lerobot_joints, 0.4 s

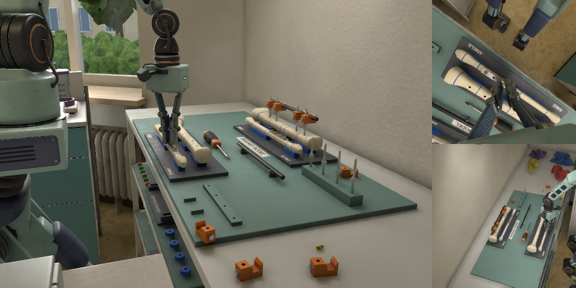R joints -63 26 -48 134 37 33 117, 347 121 78, 0 0 -100, -76 65 0, 8. Torso joints 347. Base. Camera 130 -842 357, 32 90 -29, 94 -34 0
{"j1.pos": -63.3, "j2.pos": 26.0, "j3.pos": -47.7, "j4.pos": 134.0, "j5.pos": 36.6, "j6.pos": 33.2, "j7.pos": 117.5, "grip.pos": 6, "t1.pos": 347.5, "forward.pos": 0.0, "left.pos": 0.0, "turn_left.pos": 0.0}

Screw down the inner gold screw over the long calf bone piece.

{"j1.pos": -63.2, "j2.pos": 25.9, "j3.pos": -47.5, "j4.pos": 134.0, "j5.pos": 36.5, "j6.pos": 33.1, "j7.pos": 117.2, "grip.pos": 12, "t1.pos": 347.5, "forward.pos": -0.1, "left.pos": 0.1, "turn_left.pos": 0.0}
